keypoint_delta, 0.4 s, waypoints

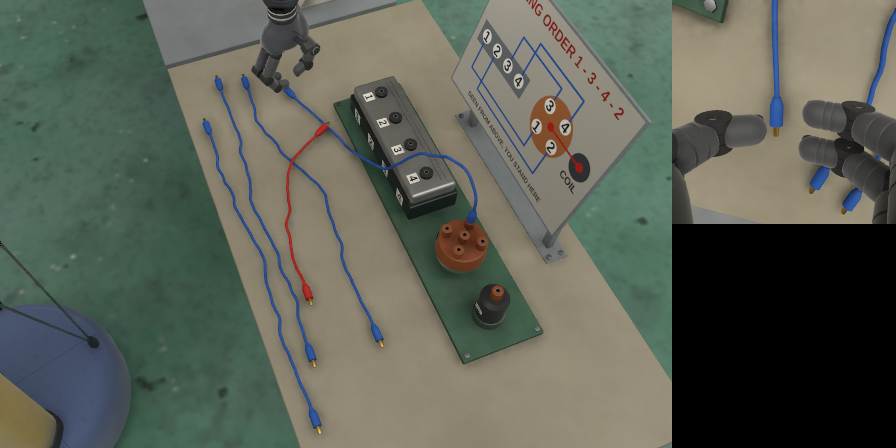R -116 1176 1101, 1 100 -3, -78 -1 -62, 25, tips 0 -25 159, 15 23 160, -15 23 160. Base. Camera 1251, -1 85 52, 100 1 0

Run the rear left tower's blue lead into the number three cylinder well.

R502525515492500507491500509t500500500i500501500m500500500 B500500500
